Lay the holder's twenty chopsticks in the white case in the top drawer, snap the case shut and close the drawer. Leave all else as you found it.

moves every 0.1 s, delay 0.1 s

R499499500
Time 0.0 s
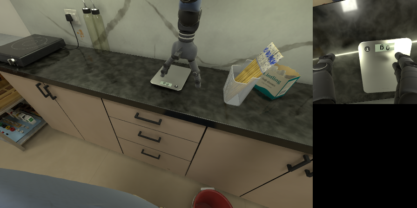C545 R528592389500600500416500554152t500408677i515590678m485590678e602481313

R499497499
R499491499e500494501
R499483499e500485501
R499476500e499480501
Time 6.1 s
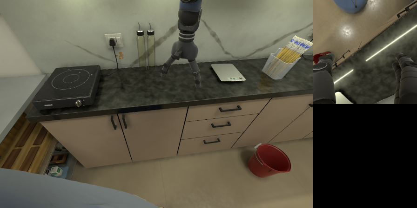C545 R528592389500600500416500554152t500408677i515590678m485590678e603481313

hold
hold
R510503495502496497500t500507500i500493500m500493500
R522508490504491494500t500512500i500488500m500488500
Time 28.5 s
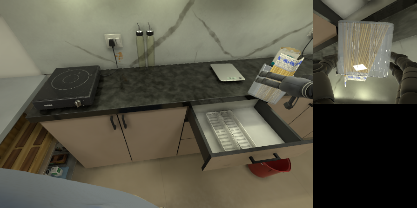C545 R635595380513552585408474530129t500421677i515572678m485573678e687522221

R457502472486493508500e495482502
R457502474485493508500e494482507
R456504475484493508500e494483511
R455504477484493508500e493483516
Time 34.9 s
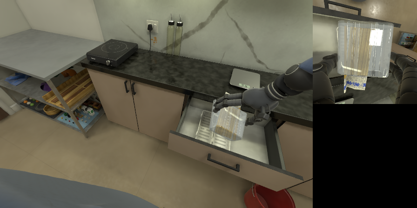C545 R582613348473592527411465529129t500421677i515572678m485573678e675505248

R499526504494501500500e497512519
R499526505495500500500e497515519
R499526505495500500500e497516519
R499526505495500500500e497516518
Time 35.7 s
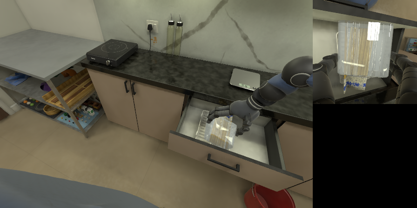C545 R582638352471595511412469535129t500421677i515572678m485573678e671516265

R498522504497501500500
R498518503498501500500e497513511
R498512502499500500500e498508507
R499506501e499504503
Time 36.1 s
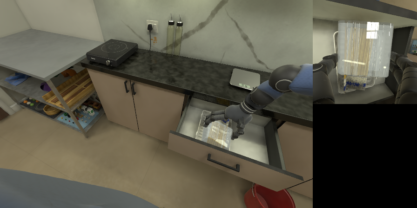C545 R581648353471595506412471537129t500421677i515572678m485573678e670523271

R499502500500500500500
hold
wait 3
R500499500
hold
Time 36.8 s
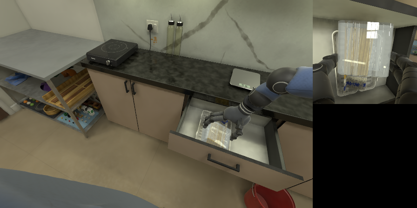C545 R581650354470595506412470537129t500421677i515572678m485573678e669523272

hold
R499498500
hold
Ri500482502m500478503
R501497499501500502500
R505496498502500506500
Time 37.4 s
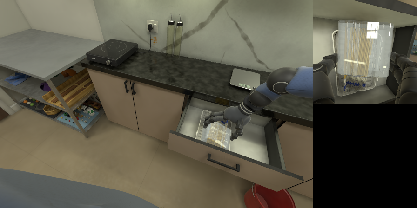C545 R581650354470595506412470537129t500421677i515572678m485573678e669523272

R508496497504500511500
R511497496506500515500
R513497496507500516500
R513499496507500517500
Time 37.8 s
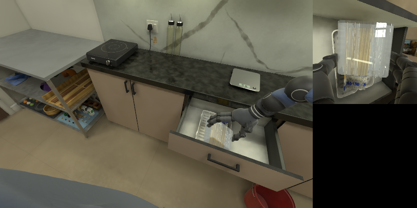C545 R585649353454588512419453535129t500421677i515572678m485573679e678530259

R513500497506500518500e519531457
R513502496506501519500e515532459
R513501496506501518500
R513501495507501518500
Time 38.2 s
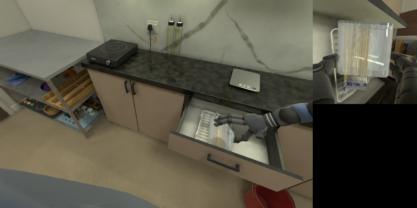C545 R590649352432571519435430530129t500421677i515571678m485573679e685543241

R512499496507501518500
R511499495507501518500
R510499495506501516500
R509500496504501513500
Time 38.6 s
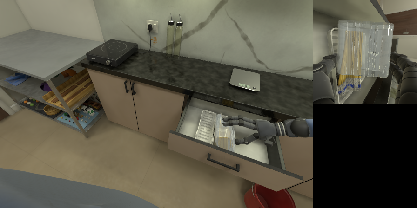C545 R596649350416548526456413522129t500421677i515571678m485573679e689557227

R504500498
R501499500499500501500
R498499502496500497500
R497500504493499494500e498484518
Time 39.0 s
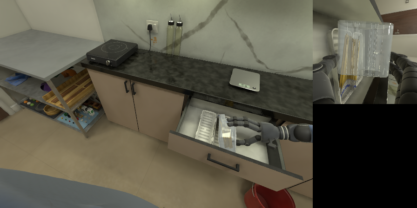C545 R598649350413542526463410522129t500421677i515571678m485573679e689563223

R498499506490499494500
R500499508488499494500
R501499510488498495500
R501498513488498496500
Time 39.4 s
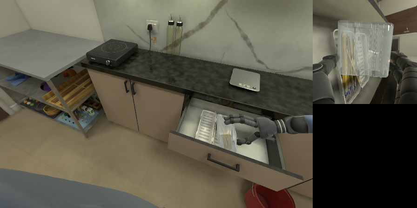C545 R598649352417552518456418535129t500421677i515571678m485573679e688556232

R501498515487498497500
R502496516488498498500
R501495516488498499500
R499495514488498500500
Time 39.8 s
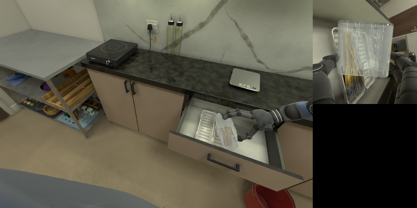C545 R599649359418557505452427548129t500421677i515571678m485573679e684551247

R498493511488498500500
R496492508488498501500
R494492505488497501500
R493493502488497501500
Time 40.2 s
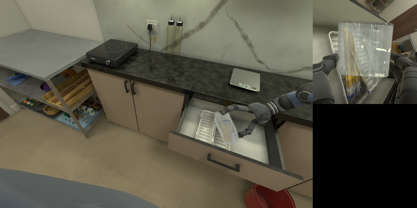C545 R598646363417556493451436560129t500421677i515571678m485573679e678548261

R492493499488498501500
R490494494489498502500
R489494491489497502500
R489495489489497501500e489493520
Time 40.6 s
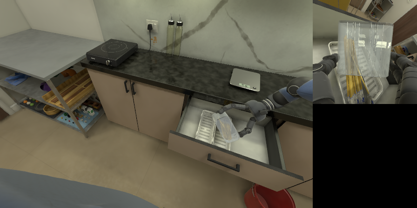C545 R595644361417552480451446568129t500421677i515571678m485573679e673545271

R489496489490497501500e488495518
R489497489491497502500e490497517
R490497490491497502500
R491497490491497501500
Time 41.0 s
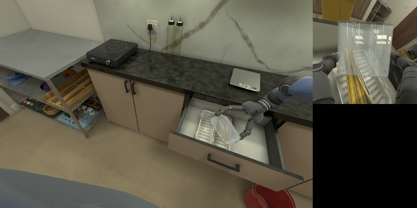C545 R591643356417546470449456574129t500421677i515571678m485573679e670543277

R491498490491497501500
R491497490491497501500
R492496492491496501500
R493495493492496502500
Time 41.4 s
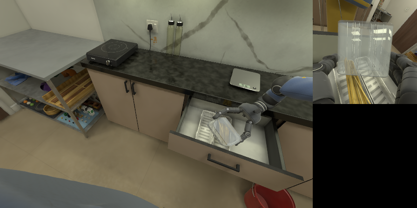C545 R588642351417540461446465577129t500421677i515571678m485573679e666542282

R493494495492497501500
R494495495494497500500
R494492496496496500500
R495489497498496499500
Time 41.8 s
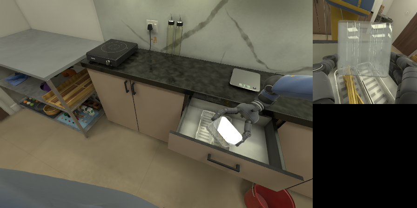C545 R586640349419535453443472578129t500421677i515571678m485573679e660539290

R495482499501497498500
R495474499503497497500
R496464499505496496500
R495457498507496495500
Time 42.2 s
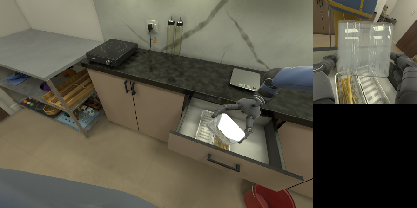C545 R584631348423539450439473574129t500421677i515571678m485573679e658531291

R495455498508497494500
R495457497509497493500
R495464498508497494500e498468488
R497475499505498496500e497475492
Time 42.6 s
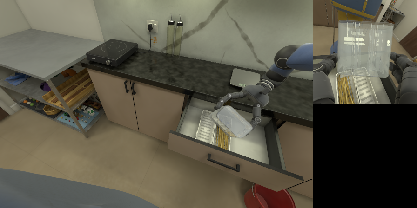C545 R583613347429553452432470567129t500421677i515571678m485573679e659515284

R497487500503499498500
R498494499
R499498499
hold
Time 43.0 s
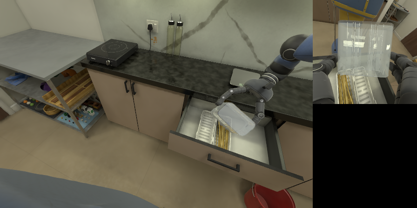C545 R583608347432556454430469565129t500421677i515571678m485573679e659508281

hold
hold
hold
hold
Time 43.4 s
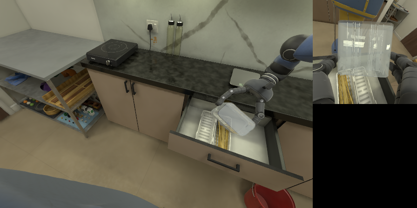C545 R583608347432556454430469565129t500421677i515571678m485573679e659508281

hold
hold
hold
hold
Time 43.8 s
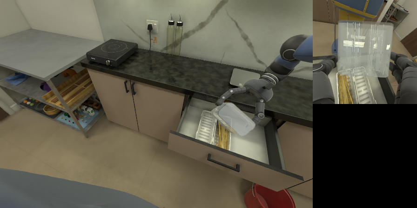C545 R583608347432556454431469565129t500421677i515571678m485573679e659508281

hold
hold
hold
hold
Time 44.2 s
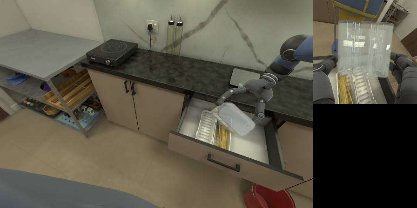C545 R583608347432556454431469565129t500421677i515571678m485573679e659508281

hold
hold
hold
Rt500524503i500481502m500479502
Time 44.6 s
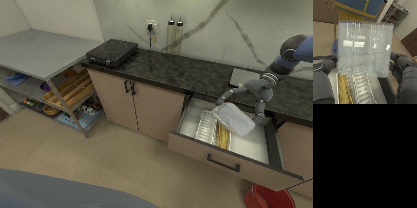C545 R583608347432556454431469565129t500421677i515571678m485573679e659508281

hold
hold
hold
hold
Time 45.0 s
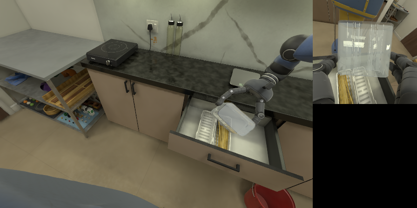C545 R583608347432556454431469565129t500420677i515571678m485573679e659508281

hold
B500505497
B499513491
B498522485
B498530480
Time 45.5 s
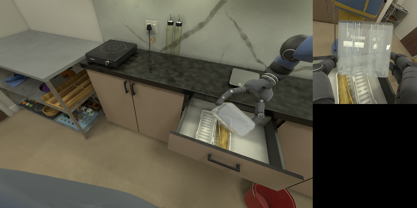C545 R582608347431556454431469565129t500420677i515571678m485573679e658508281

B498537475
B497545469
B497552465
B497557462
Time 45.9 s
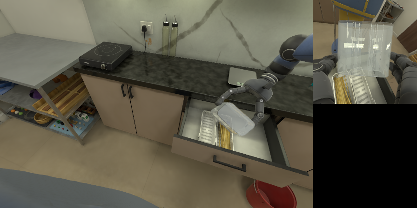C545 R582608347432556454431469565129t500420677i515571678m485573679e659508281

B497561459
B496565456
B496567455
B497569454
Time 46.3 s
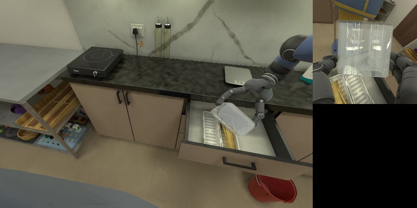C545 R582608347432556454431469565129t500420677i515571678m485573679e659508281

B497569454
B497568454
B497566456
B497562458
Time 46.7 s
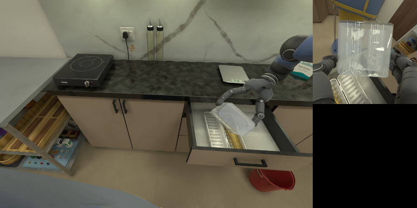C545 R583608347432556454431469565129t500420677i515571678m485573679e659508281

B497557461
B497552465
B497546470
B497539474
